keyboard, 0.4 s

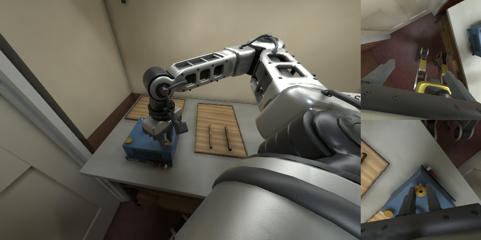R -49 330 259, 0 100 0, -64 0 -77, 23. L -305 84 -35, 0 100 0, 74 0 68, 110. Base. Head -42 42. Camera 451, 0 67 75, 100 0 0

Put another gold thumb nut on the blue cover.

R> f10 x23
